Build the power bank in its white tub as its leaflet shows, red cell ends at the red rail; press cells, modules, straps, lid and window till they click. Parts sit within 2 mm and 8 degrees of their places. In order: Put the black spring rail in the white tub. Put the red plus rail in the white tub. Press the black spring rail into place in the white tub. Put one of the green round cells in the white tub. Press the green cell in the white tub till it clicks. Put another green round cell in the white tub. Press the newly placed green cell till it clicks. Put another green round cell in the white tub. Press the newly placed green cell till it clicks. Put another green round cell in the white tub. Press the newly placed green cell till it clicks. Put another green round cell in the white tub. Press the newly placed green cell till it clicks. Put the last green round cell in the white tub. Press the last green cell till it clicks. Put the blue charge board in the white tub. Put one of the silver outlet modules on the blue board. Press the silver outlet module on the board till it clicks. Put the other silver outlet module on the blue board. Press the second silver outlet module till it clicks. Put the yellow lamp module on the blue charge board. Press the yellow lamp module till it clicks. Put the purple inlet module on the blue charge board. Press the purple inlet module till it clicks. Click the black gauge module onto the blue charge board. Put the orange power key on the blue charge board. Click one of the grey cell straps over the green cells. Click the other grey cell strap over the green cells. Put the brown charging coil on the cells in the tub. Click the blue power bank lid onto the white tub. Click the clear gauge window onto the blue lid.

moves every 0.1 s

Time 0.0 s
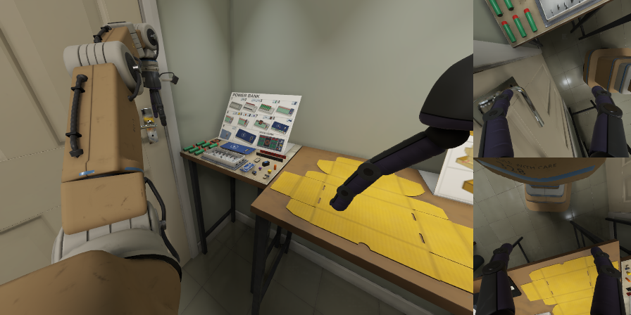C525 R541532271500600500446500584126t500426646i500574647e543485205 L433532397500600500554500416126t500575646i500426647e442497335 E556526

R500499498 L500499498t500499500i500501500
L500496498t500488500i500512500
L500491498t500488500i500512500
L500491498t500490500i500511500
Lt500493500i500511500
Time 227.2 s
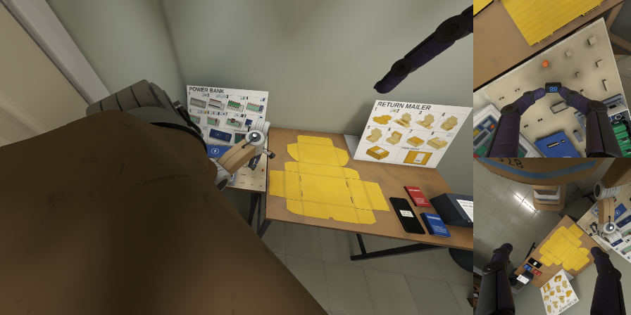C552 R551523277500600500451500587126t500426646i500574647e544477210 L525665364500600499442500419021t500519646i500482647e482608313 E560552

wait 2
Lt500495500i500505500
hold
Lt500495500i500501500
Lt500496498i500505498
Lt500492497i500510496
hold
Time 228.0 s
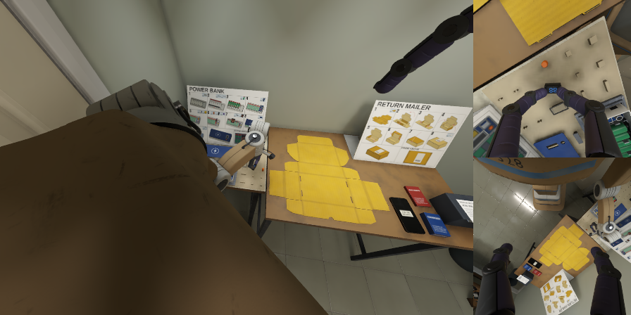C552 R551523277500600500451500587126t500426646i500574647e544477211 L525665365500600500442500419013t500515646i500485646e482608313 E560552

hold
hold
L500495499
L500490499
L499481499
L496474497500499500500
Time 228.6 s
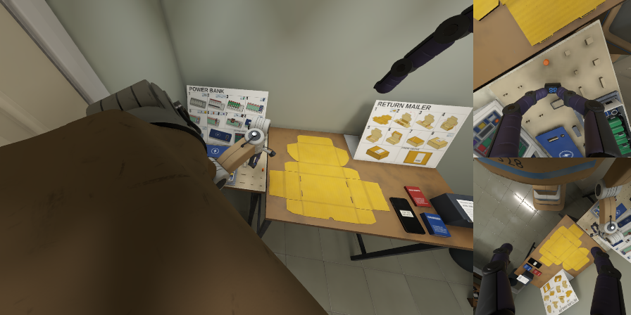C552 R551523277500600500451500587126t500426646i500574647e544477210 L524660364500600500442500419013t500515646i500485646e481608314 E560552

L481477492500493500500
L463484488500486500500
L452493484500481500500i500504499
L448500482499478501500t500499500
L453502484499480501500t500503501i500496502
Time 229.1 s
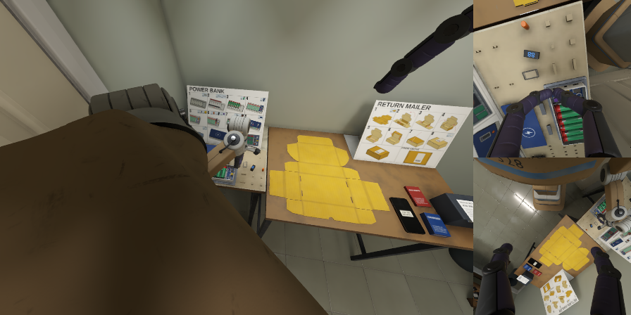C552 R551523277500600500451500587126t500426646i500574647e545477210 L503655358501600500469500405000t500509644i500493644e464610308 E560552

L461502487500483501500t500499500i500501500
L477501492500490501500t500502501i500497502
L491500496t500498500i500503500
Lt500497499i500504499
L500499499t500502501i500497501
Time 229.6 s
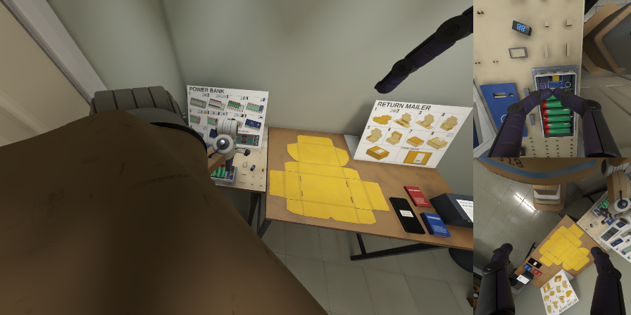C552 R552523277500600500451500587126t500426646i500574647e545477210 L495656356500600500481500402000t500509644i500494644e457610303 E560552

Lt500510502i500489502
L499498498
hold
hold
hold
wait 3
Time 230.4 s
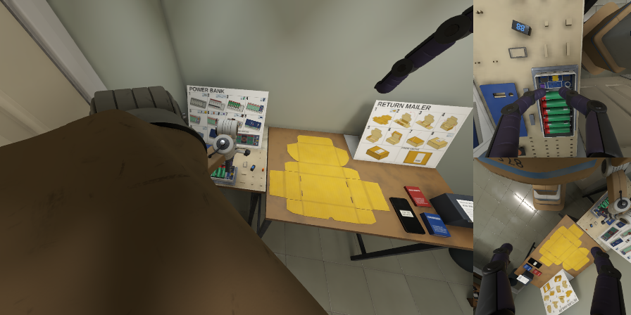C552 R552523277500600500451500587126t500426646i500574647e545477210 L494656355500600500481500402020t500519646i500482647e457610303 E560552

hold
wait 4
L505498500500494499500
L511497502500487499500
L519496504500479500500
L525495506500472500500
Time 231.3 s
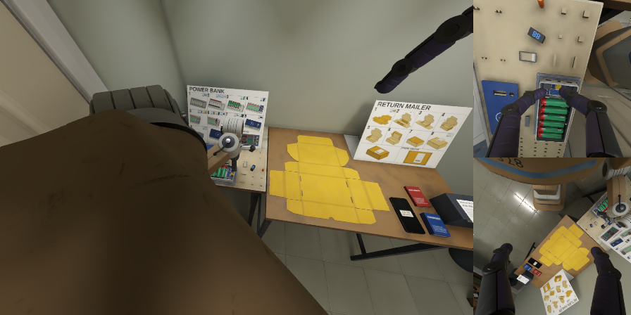C552 R552523277500600500451500587126t500426646i500574647e545477210 L501655357500600500505500400020t500519646i500482647e459610307 E560552

L527496507500468500500
L528498507500466500500
L529501506500466500500
L530503506501466499500
L529506506501467499500
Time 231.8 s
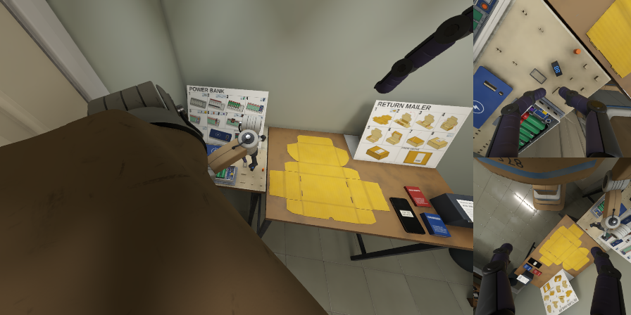C552 R552523277500600500451500587126t500426646i500574647e544477210 L517657361500600500564500423020t500519646i500482647e470608316 E560552

L526507506500470499500
L521505504500476499500
L513503502501484500500
L506501500501493500500
hold
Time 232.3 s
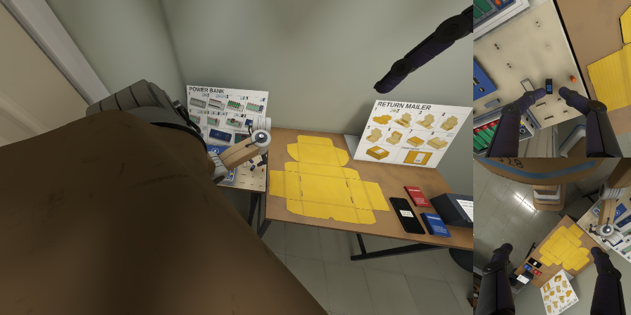C552 R551523277500600500451500587126t500426646i500574647e544477210 L525659363500600500585500447020t500519646i500482647e480606319 E560552

hold
hold
L499498498500500500500
hold
L500498499
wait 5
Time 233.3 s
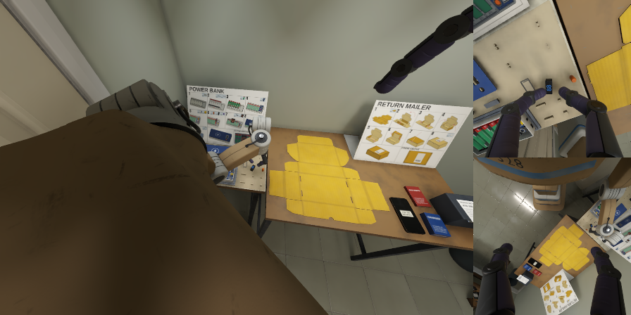C552 R551523277500600500451500587126t500426646i500574647e544477210 L525659363500600500585500447020t500519646i500482647e480606319 E560552

L499498499500507500500
L499498499500516500500
L498499498500525500500
L498499498501532500500
L498498499501535499500
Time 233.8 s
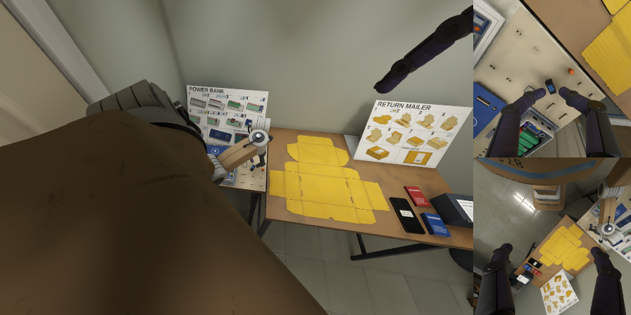C552 R551523277500600500451500587126t500426646i500574647e544477210 L525660363500600500561500421020t500519646i500482647e479607317 E560552

L498498499500535499500
L498498498500535500500
L499498499501534500500
L499498499500534500500
L498498498500535500500
